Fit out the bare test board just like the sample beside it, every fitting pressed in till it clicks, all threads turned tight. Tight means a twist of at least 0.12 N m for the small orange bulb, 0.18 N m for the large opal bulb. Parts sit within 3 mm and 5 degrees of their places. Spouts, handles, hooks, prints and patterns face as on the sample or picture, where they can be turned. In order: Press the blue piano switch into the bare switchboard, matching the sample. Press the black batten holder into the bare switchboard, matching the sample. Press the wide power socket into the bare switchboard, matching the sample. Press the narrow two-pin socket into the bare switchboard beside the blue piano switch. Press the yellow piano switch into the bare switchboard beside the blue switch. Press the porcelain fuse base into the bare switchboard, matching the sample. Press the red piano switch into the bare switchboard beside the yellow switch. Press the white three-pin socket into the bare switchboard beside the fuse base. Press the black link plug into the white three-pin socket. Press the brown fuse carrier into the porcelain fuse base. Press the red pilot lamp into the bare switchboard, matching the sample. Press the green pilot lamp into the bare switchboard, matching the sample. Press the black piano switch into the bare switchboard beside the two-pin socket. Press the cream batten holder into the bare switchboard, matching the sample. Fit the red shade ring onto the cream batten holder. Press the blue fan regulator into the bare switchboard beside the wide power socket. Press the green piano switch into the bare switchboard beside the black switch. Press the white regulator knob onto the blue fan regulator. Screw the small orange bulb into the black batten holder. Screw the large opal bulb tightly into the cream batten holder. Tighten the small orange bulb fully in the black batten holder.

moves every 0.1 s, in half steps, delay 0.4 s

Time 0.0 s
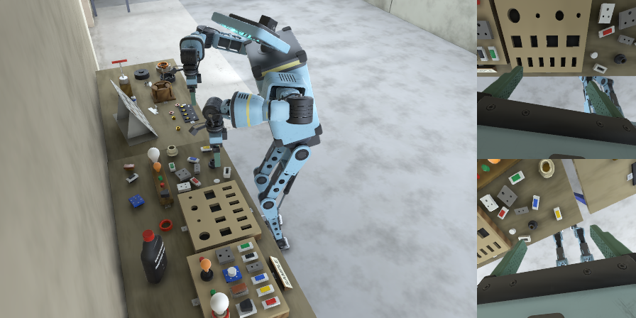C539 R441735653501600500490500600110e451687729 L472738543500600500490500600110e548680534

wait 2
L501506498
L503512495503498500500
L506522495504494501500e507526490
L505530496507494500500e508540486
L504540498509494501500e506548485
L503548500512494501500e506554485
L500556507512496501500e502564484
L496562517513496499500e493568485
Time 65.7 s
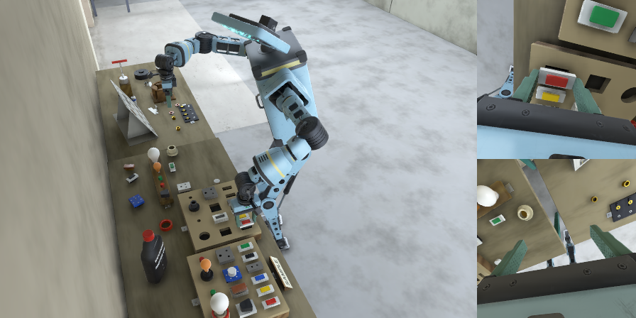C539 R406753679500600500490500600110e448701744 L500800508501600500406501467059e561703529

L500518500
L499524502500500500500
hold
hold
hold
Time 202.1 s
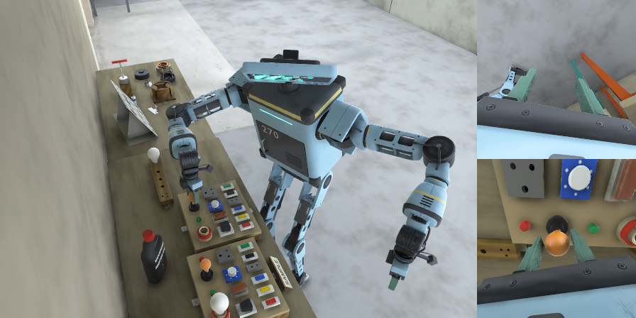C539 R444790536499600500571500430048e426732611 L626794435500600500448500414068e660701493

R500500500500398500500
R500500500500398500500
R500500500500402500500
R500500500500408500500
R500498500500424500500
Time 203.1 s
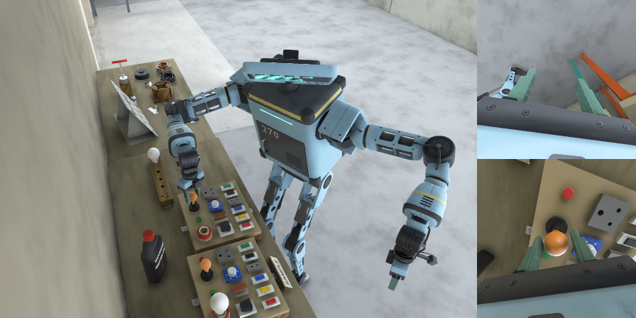C539 R444790536500600499557501582048e425728611 L626794435500600500448500414068e660701493

hold
hold
R502502501500504500500
R502504501501518498495e500496497
R502506501501532498500
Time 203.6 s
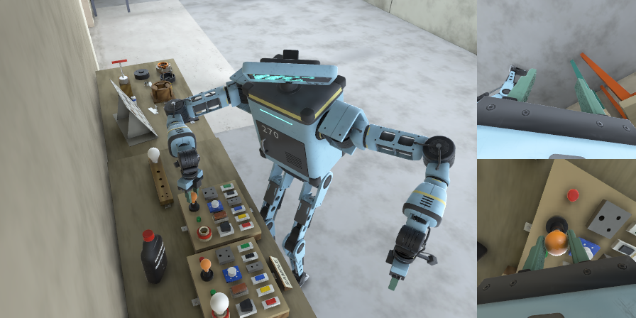C539 R444790536500600499555501583037e425728611 L626794435500600500448500414068e660701493

R502508501500538500500
R502510501500538500500
R502510501501538498500
R502510501500540500500
R502510501500540500500
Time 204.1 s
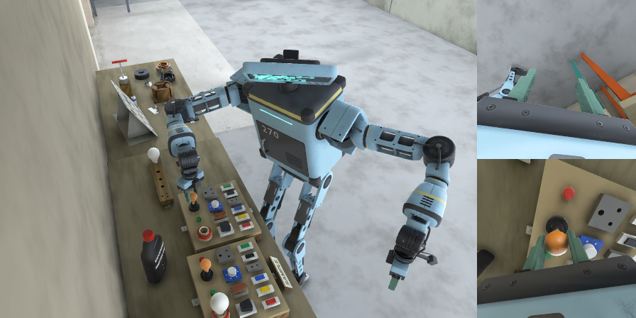C539 R444790536500600499570501571037e425728611 L626794435500600500448500414068e660701493

R502510501501540498500
R502510501501540498500
R502510501500540500500
R502510501500540500500
R500510500501538498500
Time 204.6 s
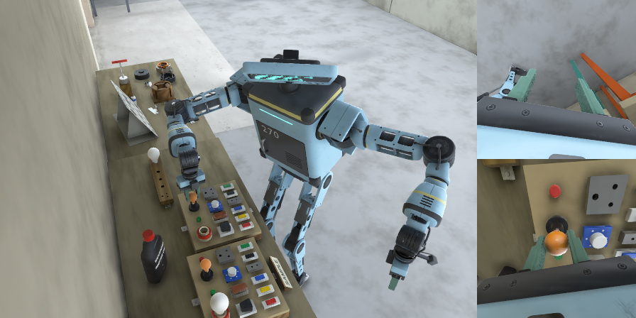C539 R444790536500600499591501542037e425729611 L626794435500600500448500414068e660701493

R500500500500500500500
hold
hold
hold
hold
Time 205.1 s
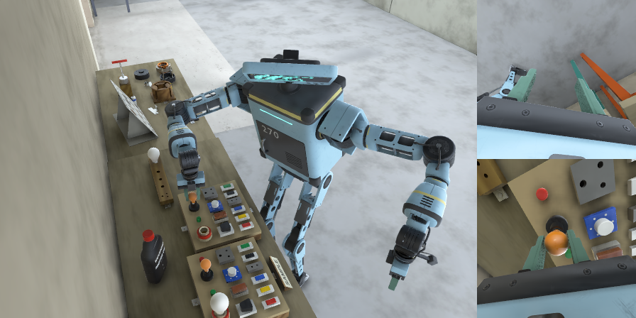C539 R444790536499600499598501519037e425730611 L626794435500600500448500414068e660701493

R500500500
R500504500500506500500
R500508500500512500500
R500508500500524500500
R500508500500530500500
R500508500500522500500
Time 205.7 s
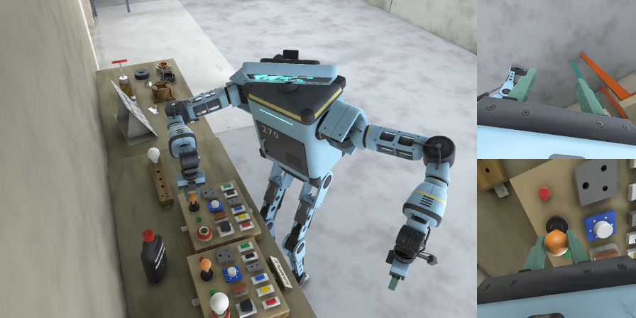C539 R444790536499600499598501521036e425730611 L626794435500600500448500414068e660701493

R499508502
hold
hold
R500500500500500500500
hold
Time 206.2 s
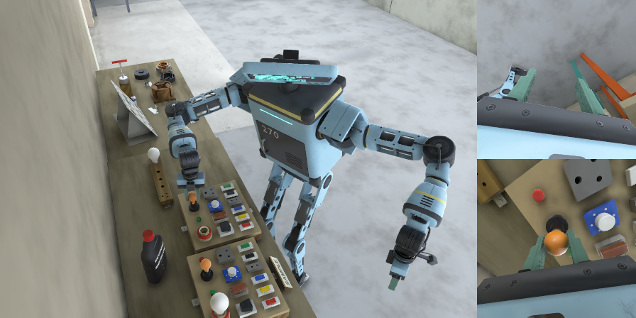C539 R444790536499600499600501505037e425731611 L626794435500600500448500414068e660701493

hold
hold
R500500500500500500510
hold
hold
hold
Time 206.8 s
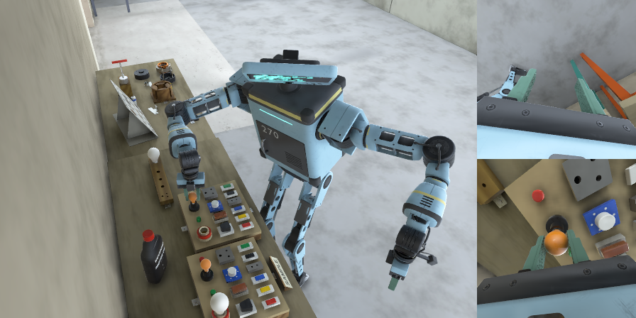C539 R444790536499600499600501504037e425731611 L626794435500600500448500414068e660701493

R500494500
R500476500500502500500
R499450502
R498424503501498498500
R492412514501490498500
R477418535500476500500
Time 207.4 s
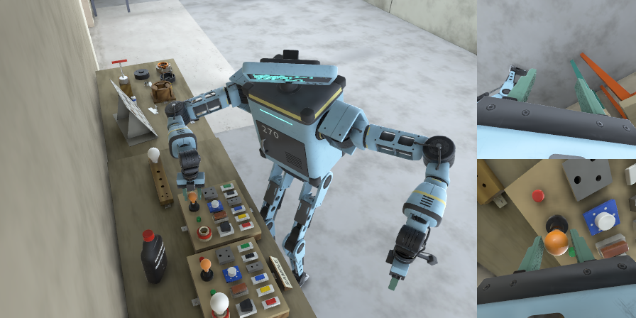C539 R444788536499600499600501504047e425730611 L626794435500600500448500414068e660701493

R463436559502462501525
R451458576503452500500
R445478584501446498500
R443492587501442498500
R442498589503440500500
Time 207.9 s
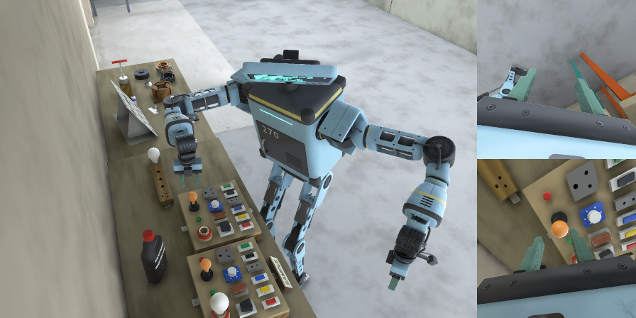C539 R440768543499600499598501520049e422720618 L626794435500600500448500414068e660701493

R442502589502442501500
R442506589502442501500
R443510587503442500500
R443514587501440498500
R443516587500442500500
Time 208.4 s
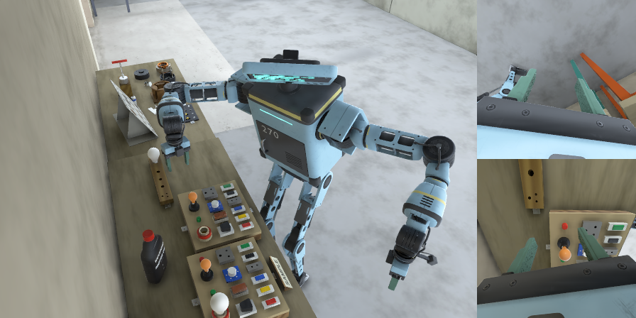C539 R426765564500600500578501563072e422718643 L626794435500600500448500414068e660701493

R443520587502442501500
R444524586502442501500
R445526584500442500500
R444530586500444500500
R445532584502444501500
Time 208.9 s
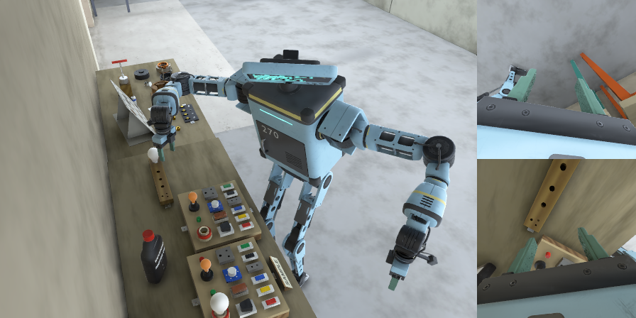C539 R411768588500600499534501594072e428717665 L626794435500600500448500414068e660701493

R447536582502444501500
R449540579500446500500
R453542572500452500500
R463542559502460501500
R476538537502474501500
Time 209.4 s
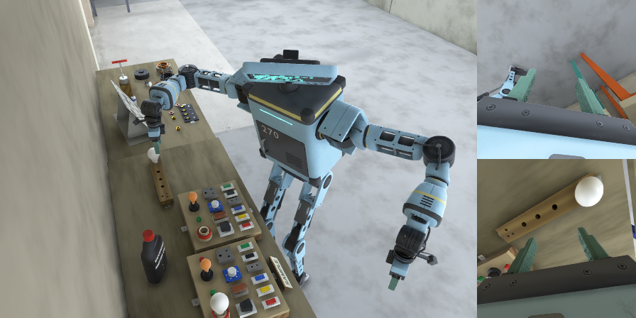C539 R396776610500600500483500598072e435716678 L626794435500600500448500414068e660701493

R487528518500486500500
hold
hold
hold
R500500500
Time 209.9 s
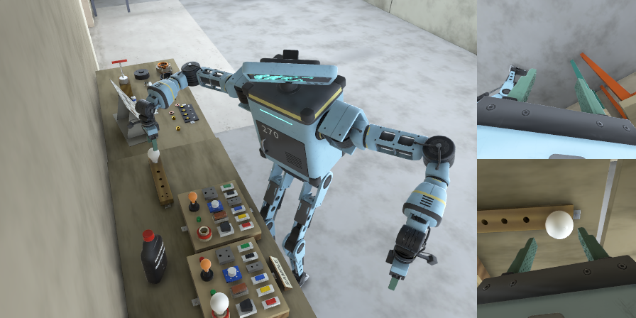C539 R386787625500600500450500587072e438716681 L626794435500600500448500414068e660701493

R500506500
R500516500
R500526500
R500536500
R498540499
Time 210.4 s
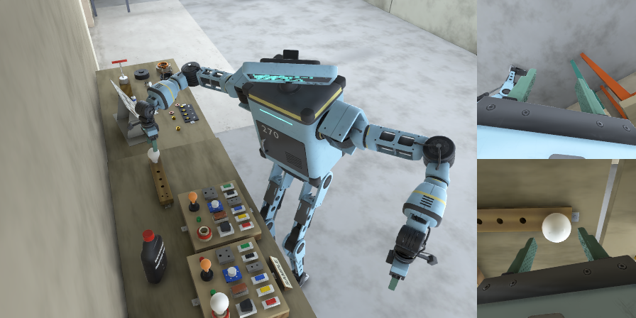C539 R386788626500600499449501586072e437716681 L626794435500600500448500414068e660701493

R498540499
R500538500
R500530500
R500522500
hold
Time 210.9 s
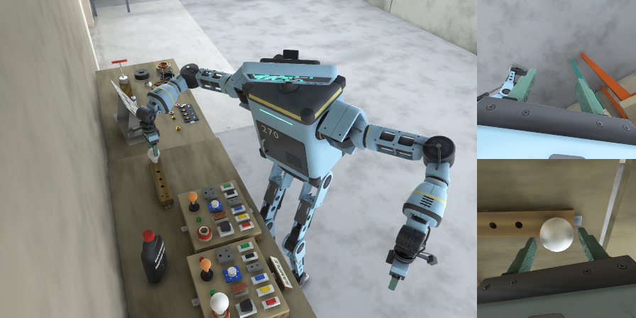C539 R386797625500600499449501586072e436718679 L626794435500600500448500414068e660701493

hold
R500500500499500502482
hold
hold
hold
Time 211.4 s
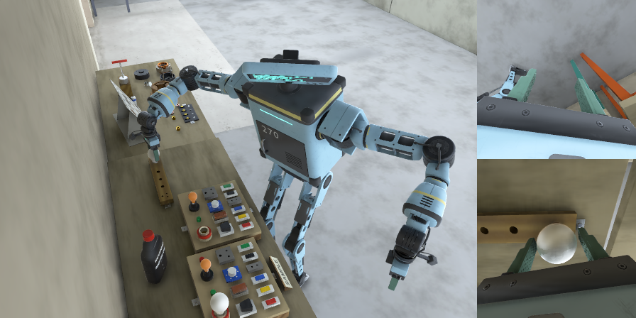C539 R386802625500600499449501586072e436720678 L626794435500600500448500414068e660701493

hold
R500500500501500498495
hold
R500500500
hold
R500498500
